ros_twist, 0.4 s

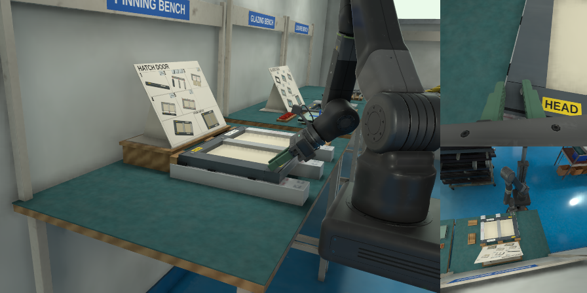R 364 -154 878, 72 20 -66, 29 -96 2, 22. Base. Camera 56 779 1202, 44 -86 -28, -88 -47 4

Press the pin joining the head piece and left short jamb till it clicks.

twist: {linear: {x: -0.011, y: -0.004, z: 0.120}, angular: {x: -0.01, y: 0.00, z: 0.00}}
gripper: {position: 0.062}
cmd_vel: {linear: {x: 0.000, y: 0.000}, angular: {z: 0.000}}
